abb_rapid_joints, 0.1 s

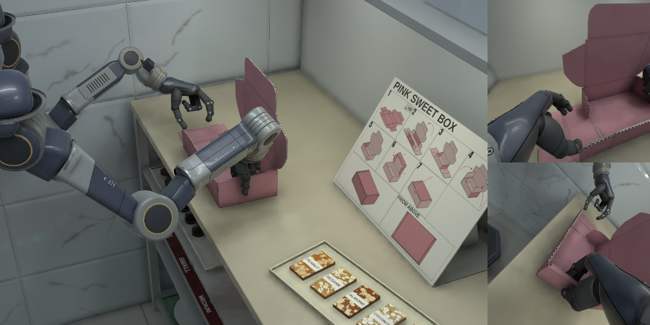R joints 12 51 -31 59 53 -91 -69, 568 -87 39, 5 -9 -99, 4 99 -9, 3, tips 15 37 123, 22 55 124, 4 55 121, -11 44 55, -22 42 51. L joints 41 25 -26 91 50 -72 -1, 555 212 75, 11 -56 -82, -99 1 -14, 54, tips 15 -12 124, 24 -81 125, 6 -81 125, -10 -40 66, -21 -39 59. Torso joints 603. Base. Camera 45 -1352 984, 32 78 -54, 92 -38 0
T_ROB_R: MoveAbsJ [11.7,51.0,-30.7,59.5,53.4,-91.4,-68.9], vmax, fine, tool0;
T_ROB_R: g_MoveTo 2.9;
T_ROB_R: Set_thumb [14.9,37.3,123.0];
T_ROB_R: Set_index [21.9,55.0,124.3];
T_ROB_R: Set_middle [4.5,55.4,121.4];
T_ROB_R: Set_ring [-10.6,43.6,55.2];
T_ROB_R: Set_little [-21.9,42.0,51.2];
T_ROB_L: MoveAbsJ [40.8,25.0,-26.2,91.0,49.8,-72.3,-1.5], vmax, fine, tool0;
T_ROB_L: g_MoveTo 54.4;
T_ROB_L: Set_thumb [14.9,-11.9,124.3];
T_ROB_L: Set_index [23.7,-81.3,125.4];
T_ROB_L: Set_middle [6.3,-81.4,125.0];
T_ROB_L: Set_ring [-9.9,-40.2,66.1];
T_ROB_L: Set_little [-21.1,-39.4,59.3];
Set_torso [603.4];
Set_base [0.0,0.0,0.0];

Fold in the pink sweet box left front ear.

T_ROB_R: MoveAbsJ [11.4,50.3,-31.0,57.7,53.1,-90.3,-69.9], vmax, fine, tool0;
T_ROB_R: g_MoveTo 0.0;
T_ROB_R: Set_thumb [21.0,77.6,99.1];
T_ROB_R: Set_index [19.2,34.5,114.3];
T_ROB_R: Set_middle [4.9,42.9,115.2];
T_ROB_R: Set_ring [-9.9,43.3,56.2];
T_ROB_R: Set_little [-21.5,42.0,51.4];
T_ROB_L: MoveAbsJ [45.4,22.3,-27.0,99.5,45.1,-76.4,-3.8], vmax, fine, tool0;
T_ROB_L: g_MoveTo 55.2;
T_ROB_L: Set_thumb [14.7,-12.6,124.4];
T_ROB_L: Set_index [24.3,-80.8,126.1];
T_ROB_L: Set_middle [6.3,-81.4,125.8];
T_ROB_L: Set_ring [-9.9,-40.2,65.4];
T_ROB_L: Set_little [-21.6,-39.4,59.3];
Set_torso [602.6];
Set_base [-0.1,0.1,0.0];
